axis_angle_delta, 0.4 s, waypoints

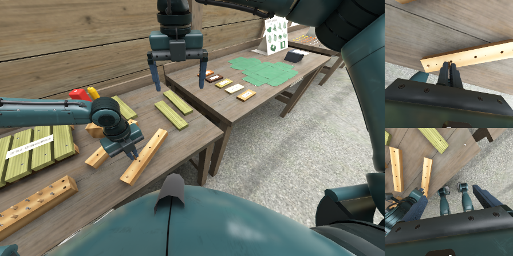R 444 -17 317, 0 0 -100, 0 -100 0, 110. L 383 178 78, 0 1 -100, 59 -81 -1, 6. Base. Camera 108 -10 499, 67 -8 -73, -12 -99 0

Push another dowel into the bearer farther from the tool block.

left position: 0.2 -0.9 -0.5; rotation: -0.81 0.13 -0.57 0.4; gripper: 0.0
base: 0.0 0.0 0.0
